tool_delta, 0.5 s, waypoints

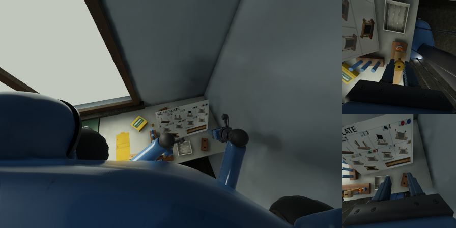R 260 661 264, -11 87 49, 97 -1 23, 44. L -19 765 168, 0 100 0, 13 0 -99, 26. Base. Camera 966, 0 87 50, 100 0 0

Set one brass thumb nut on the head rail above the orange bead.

L507500507500500499492 B500500500
